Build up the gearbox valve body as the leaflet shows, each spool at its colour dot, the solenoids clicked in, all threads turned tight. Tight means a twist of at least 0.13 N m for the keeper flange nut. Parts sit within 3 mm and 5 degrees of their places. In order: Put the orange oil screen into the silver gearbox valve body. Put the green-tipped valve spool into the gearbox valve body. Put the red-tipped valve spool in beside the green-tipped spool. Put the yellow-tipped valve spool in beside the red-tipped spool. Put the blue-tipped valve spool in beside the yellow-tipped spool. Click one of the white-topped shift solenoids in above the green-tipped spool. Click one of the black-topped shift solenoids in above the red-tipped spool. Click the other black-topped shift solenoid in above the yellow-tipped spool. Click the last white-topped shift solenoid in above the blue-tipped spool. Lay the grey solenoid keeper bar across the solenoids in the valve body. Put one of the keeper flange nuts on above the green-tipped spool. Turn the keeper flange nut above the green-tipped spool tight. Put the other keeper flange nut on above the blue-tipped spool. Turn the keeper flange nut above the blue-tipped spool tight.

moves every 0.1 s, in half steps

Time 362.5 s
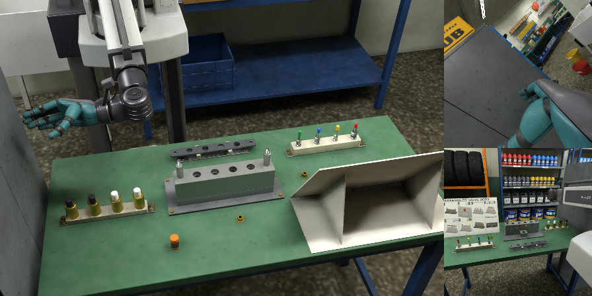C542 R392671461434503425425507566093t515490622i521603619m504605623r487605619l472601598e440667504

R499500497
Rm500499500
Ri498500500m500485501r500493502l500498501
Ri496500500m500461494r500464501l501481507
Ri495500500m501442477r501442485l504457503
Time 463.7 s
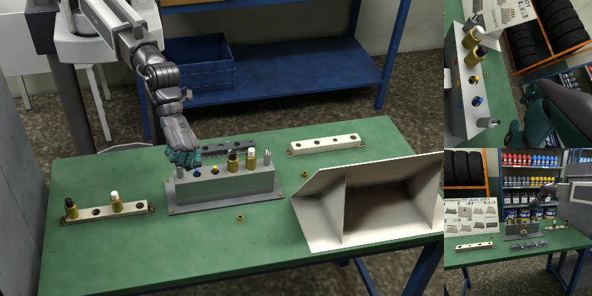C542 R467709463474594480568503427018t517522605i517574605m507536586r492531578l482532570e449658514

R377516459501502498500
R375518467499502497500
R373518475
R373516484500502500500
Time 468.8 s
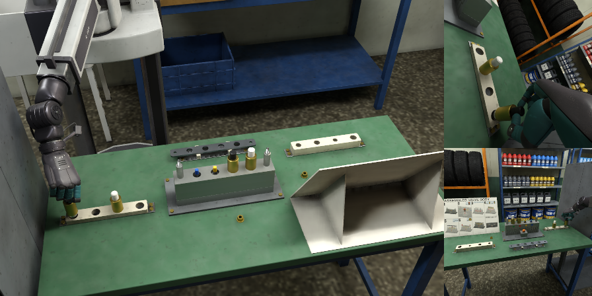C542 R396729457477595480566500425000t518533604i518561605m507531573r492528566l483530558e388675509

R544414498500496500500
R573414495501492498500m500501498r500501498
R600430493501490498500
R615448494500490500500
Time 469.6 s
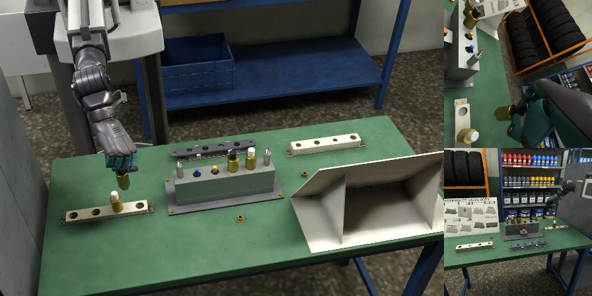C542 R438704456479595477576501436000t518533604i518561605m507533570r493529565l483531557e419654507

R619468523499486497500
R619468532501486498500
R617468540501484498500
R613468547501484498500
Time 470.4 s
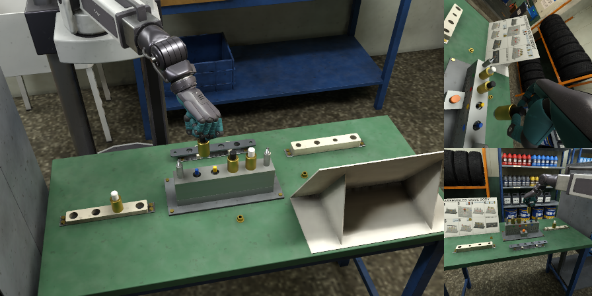C542 R486696475485595474587501451000t518533604i518561605m507533570r493529565l483531557e454648519

R533560515501496498500
R509544505
R500524500
hold
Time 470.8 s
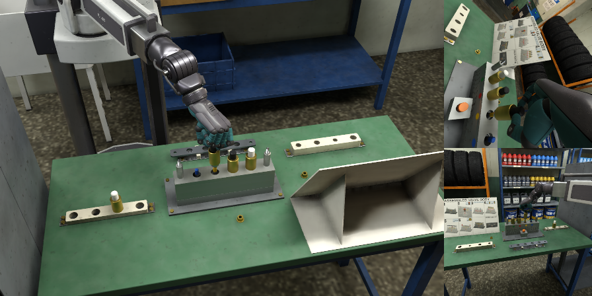C542 R491706477485595474588500453000t518533604i518561605m507533570r493529565l483531557e458656520

hold
hold
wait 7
R496498498
hold
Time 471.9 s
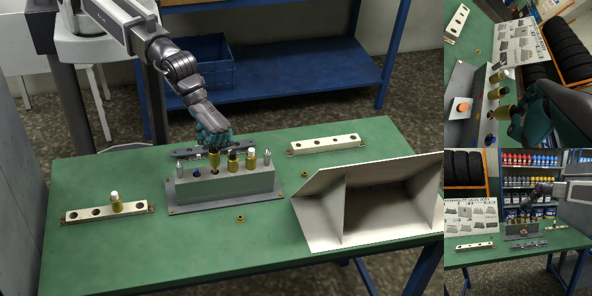C542 R491706477486595474588500453000t518533604i518561605m507533570r493529565l483531557e457656520

hold
hold
R501500498499500502500
R501502498499500506500
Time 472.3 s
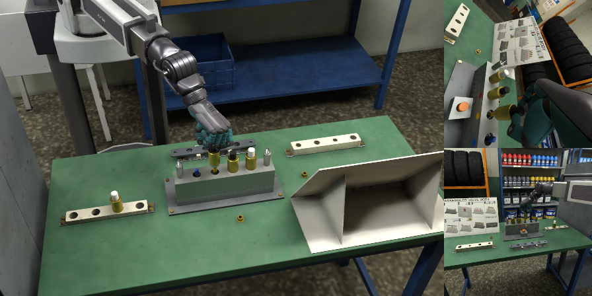C542 R491706477485595473588501453000t518533604i518561605m507533570r493529565l483531557e458656520

R500506500
R498510499
R498516499
R498520499
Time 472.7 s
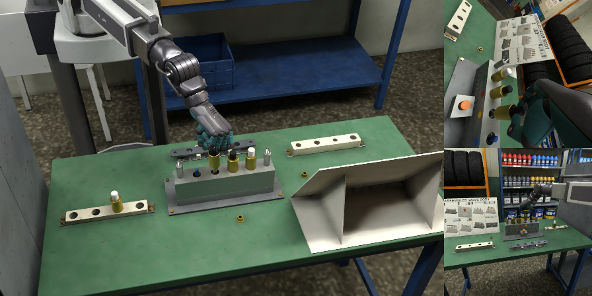C542 R491709477483595473588503453000t518533604i518561605m507533570r493529565l483531557e459658520

R499520497
R499518497
R498512499
R498506499
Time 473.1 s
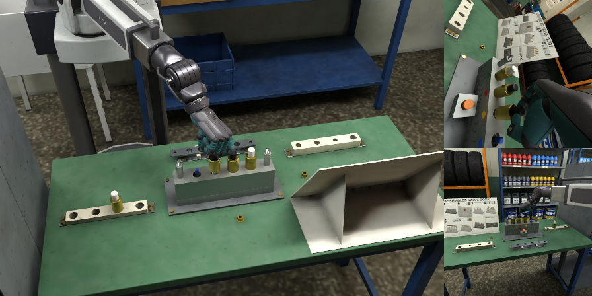C542 R491713477483595473588503453000t518533604i518561605m507533570r493529565l483531557e459661520

R498504499
hold
hold
R499500497
hold
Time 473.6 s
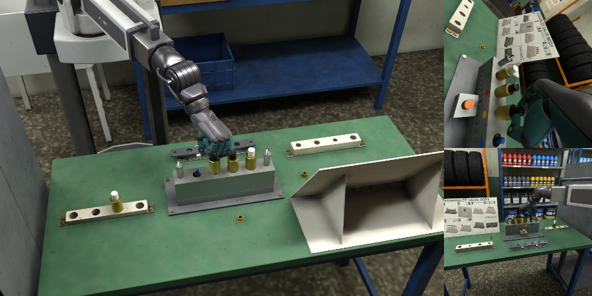C542 R491714477483595473588503453000t518533604i518561605m507533570r493529565l483531557e459662520

hold
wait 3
R498502499
R498506499
R496508498
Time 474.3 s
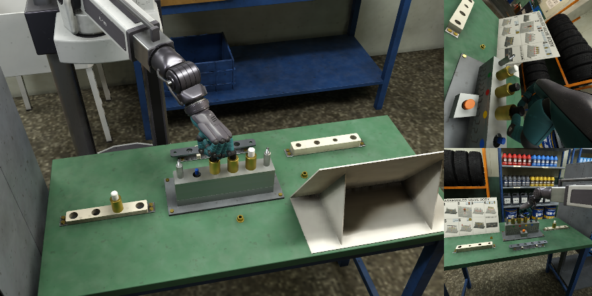C542 R491715477483595473588502453000t518533604i518561605m507533570r493529565l483531557e459663520

R496510498
R498510499
R498514499
R499516497
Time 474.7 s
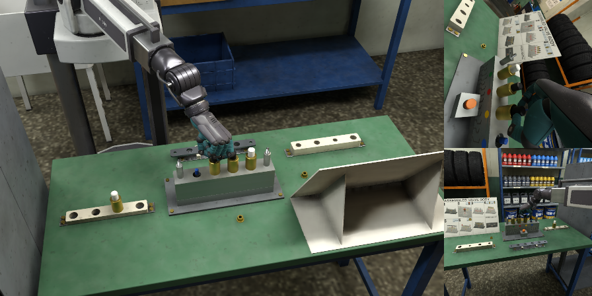C542 R491716477483595473588502453000t517533604i518561604m507533570r493529565l483531557e459664520

R499516497
R497518496
R497522496
R499500497500500500500
